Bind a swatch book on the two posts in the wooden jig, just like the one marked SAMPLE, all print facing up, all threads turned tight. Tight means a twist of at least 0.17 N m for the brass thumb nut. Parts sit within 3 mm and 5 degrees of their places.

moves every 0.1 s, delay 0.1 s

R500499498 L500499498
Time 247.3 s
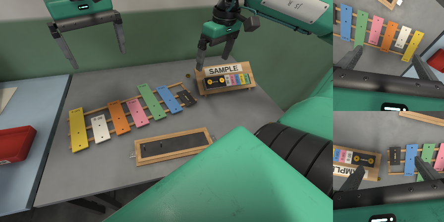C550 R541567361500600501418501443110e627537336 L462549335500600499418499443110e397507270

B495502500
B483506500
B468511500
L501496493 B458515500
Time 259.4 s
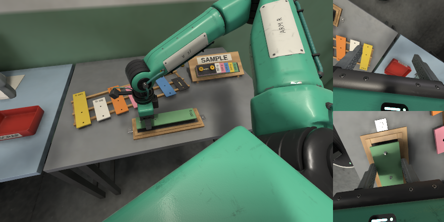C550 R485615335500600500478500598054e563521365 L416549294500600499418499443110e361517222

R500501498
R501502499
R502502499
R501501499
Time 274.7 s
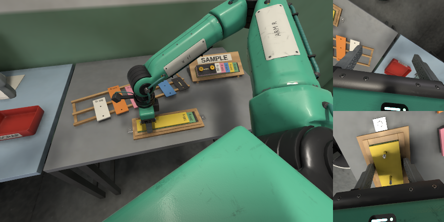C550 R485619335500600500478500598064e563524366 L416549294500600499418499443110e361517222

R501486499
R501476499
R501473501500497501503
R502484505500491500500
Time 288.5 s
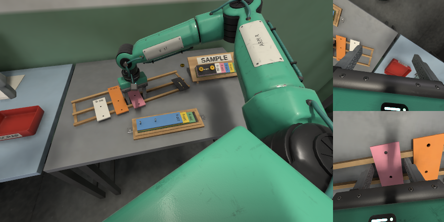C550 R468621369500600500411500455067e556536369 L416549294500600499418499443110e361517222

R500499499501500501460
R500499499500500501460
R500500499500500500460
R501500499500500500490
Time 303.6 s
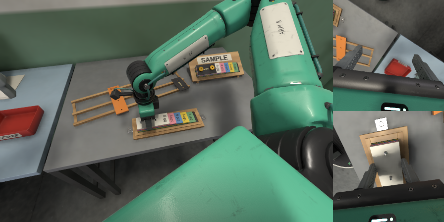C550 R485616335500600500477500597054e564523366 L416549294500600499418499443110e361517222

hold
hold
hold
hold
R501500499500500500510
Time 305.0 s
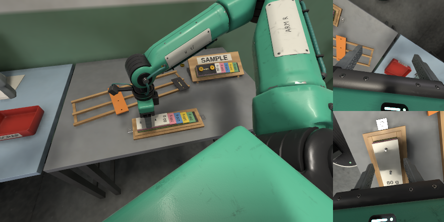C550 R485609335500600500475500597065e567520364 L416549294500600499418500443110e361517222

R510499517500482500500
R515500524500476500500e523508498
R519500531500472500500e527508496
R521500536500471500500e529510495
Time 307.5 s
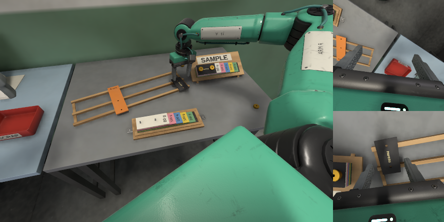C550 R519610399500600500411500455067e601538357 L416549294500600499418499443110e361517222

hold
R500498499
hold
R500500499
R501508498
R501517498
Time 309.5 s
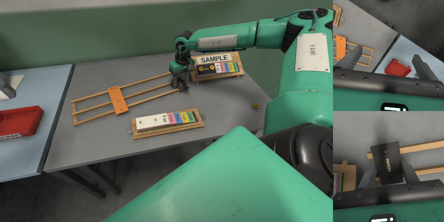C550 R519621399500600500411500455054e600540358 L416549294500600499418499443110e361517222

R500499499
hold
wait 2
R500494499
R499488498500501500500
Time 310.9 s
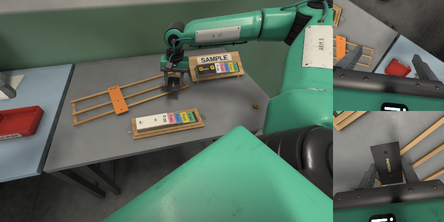C550 R507606377500600501402500518054e597534359 L416549294500600499418499443110e361517222

R478498459499529500500e481490507
R477498459500529500500e479487507
R477499459500529500500
R478499459500529500500
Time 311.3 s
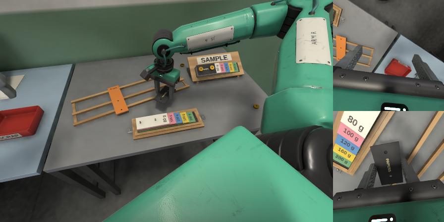C550 R498606359500600500419500558054e588529362 L416549294500600499418499443110e361517222

R478499460500529500500
R478500460500529500500e468490508
R479501463499529501500e468489506
R483502468499528501500e471491504
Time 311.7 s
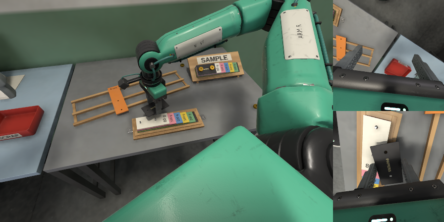C550 R489607342500600500451500587054e575525364 L416549294500600499418499443110e361517222

R488504476500524500500
R491507483500518500500
R495508491500510500500
R500506497
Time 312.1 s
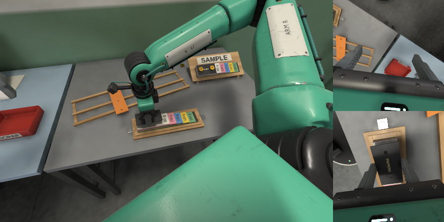C550 R485610334501600500477500597054e566523366 L416549294500600499418499443110e361517222

R501503499
hold
hold
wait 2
R501499500
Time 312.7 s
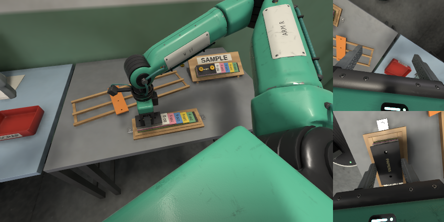C550 R485611334501600500477500597054e566524366 L416549294500600499418499443110e361517222

hold
R501499500
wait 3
R501500499
R501501499
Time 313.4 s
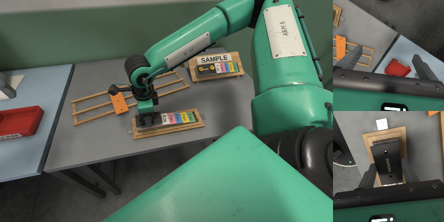C550 R485611335500600500477500597054e567524366 L416549294500600499418499443110e361517222

R500503499
R500505499
R501505499
R501505499
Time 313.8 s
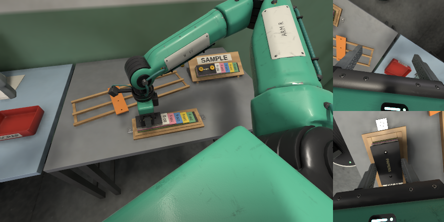C550 R485613335501600500477500597054e566525366 L416549294500600499418499443110e361517222

R501504499
R500502499
R500501499
hold
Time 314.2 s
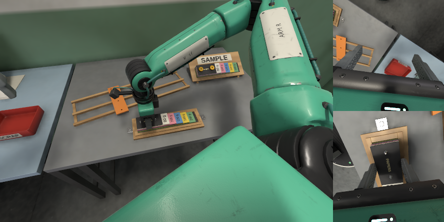C550 R485614335500600500477500597054e566526366 L416549294500600499418499443110e361517222

hold
R501500499500500500510
hold
hold
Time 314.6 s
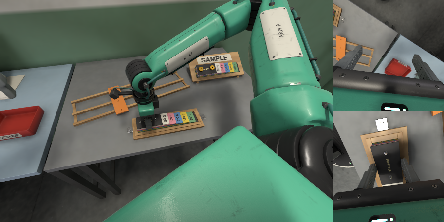C550 R485615335500600500477500597064e566526366 L416549294500600499418499443110e361517222

hold
R500493499
R500483499
R502469504500497500476e511486494
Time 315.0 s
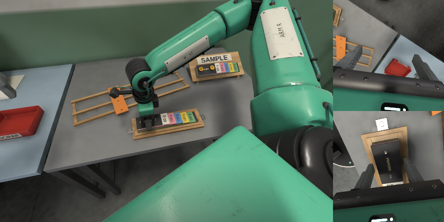C550 R485611334500600500477500597064e567525366 L416549294500600499418499443110e361517222

R505457511500492500500e520483491
R509458522500487500500e526489491
R513471532500483500500e528501494
R517484542500480500500e528508495
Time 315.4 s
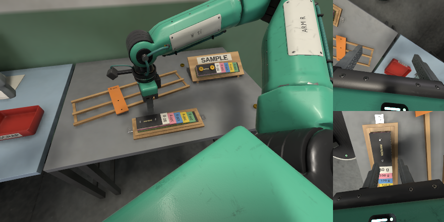C550 R488595344500600500459500591040e578520363 L416548294500600499418500443110e361517222

R520492549500480500500e527511495
R521496552500480500500
R521498552500479500500
R521498552501479500500
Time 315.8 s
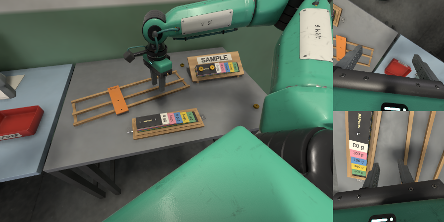C550 R496593367500600499433500574040e589526360 L416548294500600499418499443110e361517222

R521499552501479500500e510508498
R521500552501480500500
R521499552501480500500
R521499553501479499500
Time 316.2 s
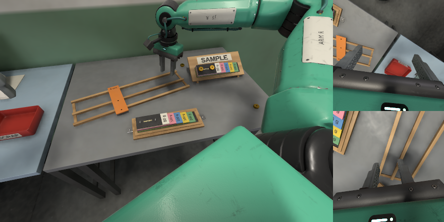C550 R505592390499600499414500550040e594530360 L416548294500600499418499443110e361517222

R521500553501479499500
R520500552501479500500e493504504
R521500552501480500500e487500506
R520499552502480500500
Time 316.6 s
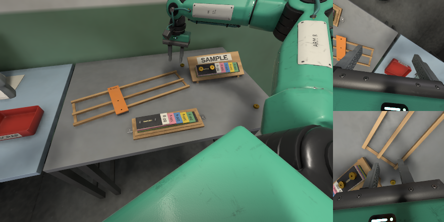C550 R514593414500600499402500521040e591532361 L416549294500600499418499443110e361517222

R520499552502479500500
R519500549501479500500
R517501544501479499500
R513502535501481499500
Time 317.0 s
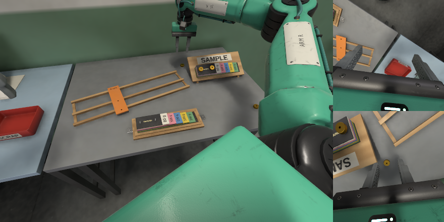C550 R522593436500600499401500489040e583535364 L416549294500600499418499443110e361517222

R509503525501485500500
R505514515502490500500
R501532505
R500540500
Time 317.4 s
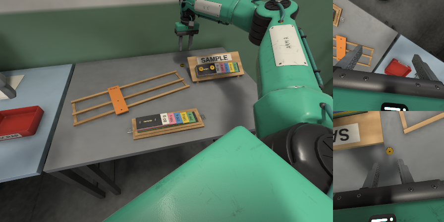C550 R525601444500600500404500474040e578539367 L416549294500600499418499443110e361517222

R500536499
R500523498
R499509498
Re495499501
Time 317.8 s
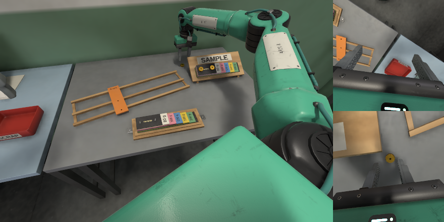C550 R525613444500600500403500474040e578544367 L416549293500600499418499443110e361517222

hold
hold
hold
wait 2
R499497498
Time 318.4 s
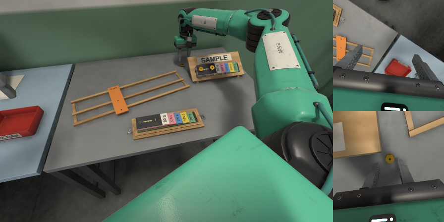C550 R525613444500600500403500474040e578543367 L416549294500600499418499443110e361517222

hold
hold
hold
R499509499
R498519500500499499500
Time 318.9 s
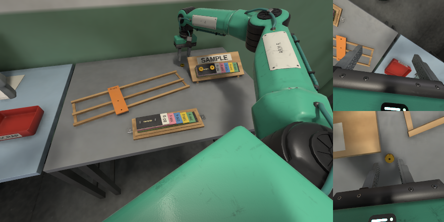C550 R524613444500600500403500474040e577544367 L416549294500600499418499443110e361517222

R498521500
R499518499500500500500
R500512498
R500506498
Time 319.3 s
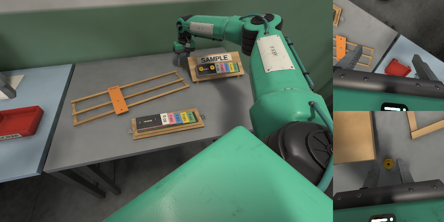C550 R524622444500600500404500473040e575548368 L416549294500600499418499443110e361517222

R500502499
hold
hold
R500498498500500500460
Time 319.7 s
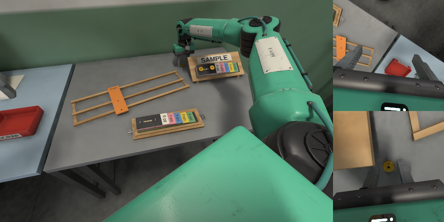C550 R524623444500600500404500473040e575548368 L416549294500600499418499443110e361517222

hold
hold
hold
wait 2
R500492499
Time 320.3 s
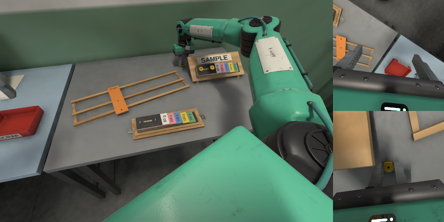C550 R524623444500600500404500473024e575548368 L416549294500600499418499443110e361517222

R500483499
R500468498
R499456498
R499450499e495478499
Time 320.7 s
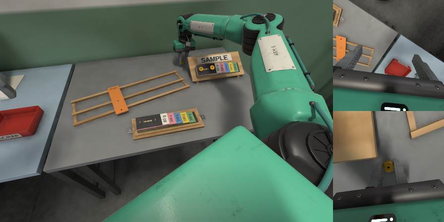C550 R524614444500600500404500473024e577543367 L416549293500600499418499443110e361517222

R499451498500499500500
R496461490500495500500
R492474481500491500500
R487483471500486500500
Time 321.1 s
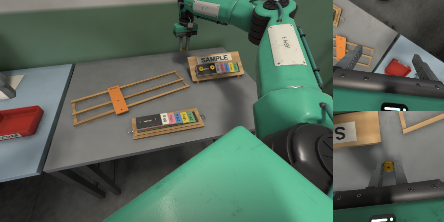C550 R523595441500600500405500468024e580535366 L416548294500600499418499443110e361516222

R483489461499482500500
R479494452499481500500
R477496447499481500500
R476498444499481500500e511496495
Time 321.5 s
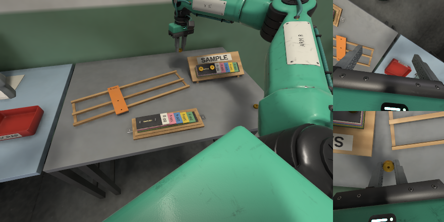C550 R515591424500600500417501445024e588534363 L416548294500600499418499443110e361516222

R475498444499481501500e506496497
R475499444499481501500e504498498
R475499444499481500500e499498500
R475499444500481500500e495496501
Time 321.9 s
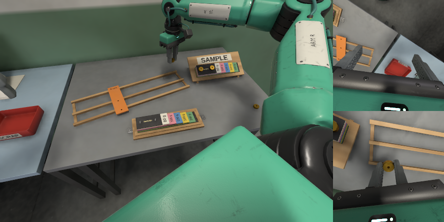C550 R505591400500600500436500423024e591532361 L416549294500600499418499443110e361517222

R476499444500481500500e492496502
R476499444499481500500e488496504
R475499444499481500500e485494505
R475500444499481501500e479495506
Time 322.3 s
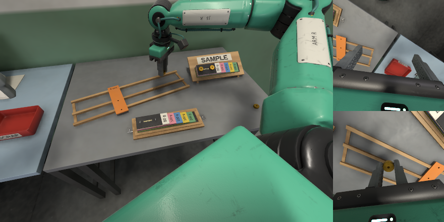C550 R496591375501600501461501408024e587530362 L416549294500600499418499443110e361517222

R475501444499481501500e476494506
R476502444499481500500e472493507
R476504445499481500500e467495508
R478508450499481500500e466498508
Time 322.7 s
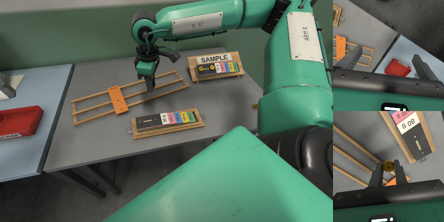C550 R486592351500600501489501401024e575526365 L416548294500600499418499443110e361516222

R481516456499482500500e466501507
R485531466499484501500e469509507
R491543477500488501500
R497534488500494501500
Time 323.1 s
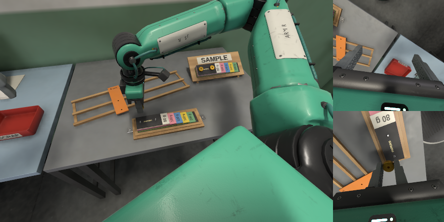C550 R479603335501600500515500401024e562530368 L416549294500600499418500443110e361517222

R500516496500498500500
R501504499
R500501499500500500500
hold
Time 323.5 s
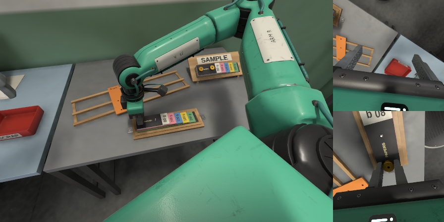C550 R478610333500600500518500402024e561532368 L416549294500600499418499443110e361517222

hold
hold
hold
R502499499
R502499500
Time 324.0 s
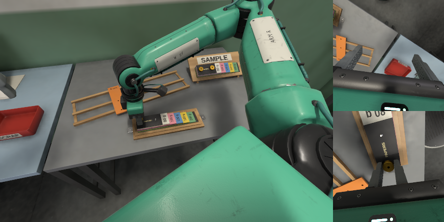C550 R478610333500600500518500402024e561532368 L416549294500600499418500443110e361517222

hold
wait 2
R500500499
R500501499
R501502499
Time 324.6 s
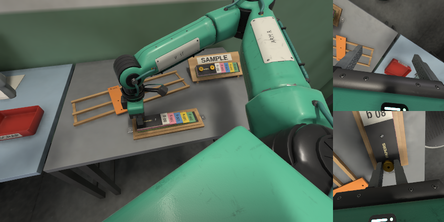C550 R478610333500600500518500402024e561533368 L416549294500600499418499443110e361517222

R501503499
R501503499
R500503499
R500504499
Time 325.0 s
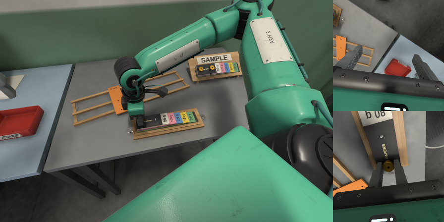C550 R478611333500600500518500402024e561533369 L416549294500600499418499443110e361517222

R500499499
hold
hold
hold
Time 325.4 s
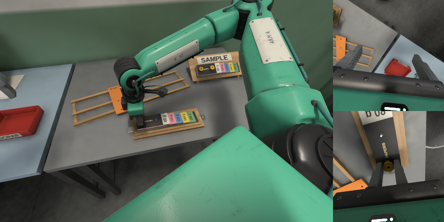C550 R478611333500600500518500402024e561533368 L416549294500600499418500443110e361517222

R501499500
hold
hold
R501500500
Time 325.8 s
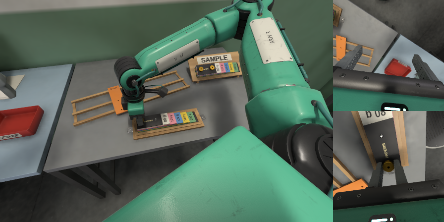C550 R478611333500600500518500402024e561533369 L416549294500600499418499443110e361517222

R501501500
R500502500
hold
R500501499
R500499498
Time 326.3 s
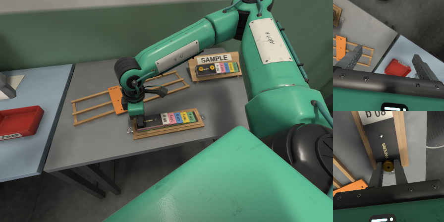C550 R478612333500600500518500402024e561534369 L416549294500600499418500443110e361517222

R502499498
R502500499
R501501499
hold
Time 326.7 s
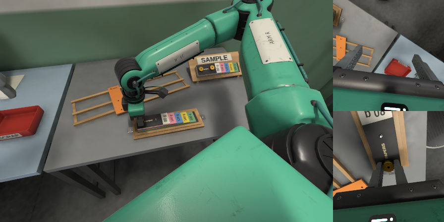C550 R478612333500600500518500402024e561534369 L416549294500600499418500443110e361517222

R501500499
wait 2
R501500499500507500500
R501501499500526500500
R501501499499541500500
